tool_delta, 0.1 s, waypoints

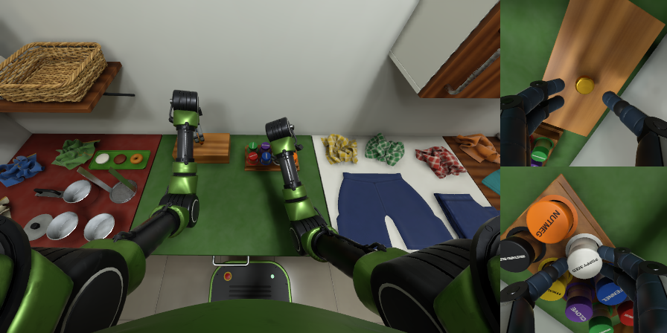R 135 691 499, 0 100 0, -55 0 -84, 33, tips 0 -26 146, 12 24 146, -12 25 147. L -231 626 568, 0 100 0, -35 0 94, 45, tips 0 32 145, 12 -31 146, -12 -31 147. Base. Head 0 57. Camera 1565, 0 84 54, 100 0 0

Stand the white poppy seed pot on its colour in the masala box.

R499500500500500500507t500496500i500504500m500504500 L500501500500500500501t500500500i500500500m500501500 B500500500 E504503
